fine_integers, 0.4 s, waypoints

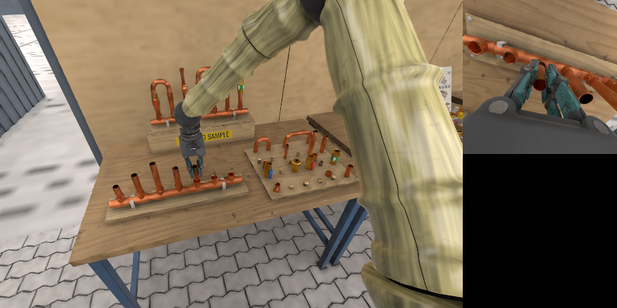R 752 -35 120, 0 0 -100, -3 100 0, 18. Base. Head -14 37. Camera 134 -21 649, 78 -19 -60, -24 -97 0
75237,-3515,11995,-505,31397,6,1809,0,0,0,-2432,6442

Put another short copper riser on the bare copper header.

75011,-3484,10194,-495,31428,77,0,-3,0,9,-2420,6450
